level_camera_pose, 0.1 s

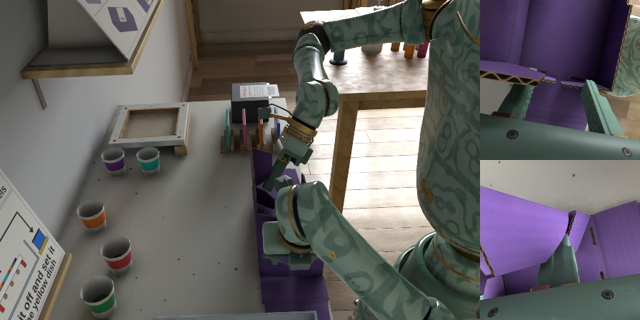R 40 588 689, -49 79 -36, -1 41 91, 0. L 72 594 494, -1 92 39, 100 1 1, 52. Base. Camera 1456, -2 60 80, 100 4 0
R510647422451579464499541591000 L518649373499592539600501501052 B500500500

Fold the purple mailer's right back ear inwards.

R511645423451580465499540592000 L518652374500593538600500501054
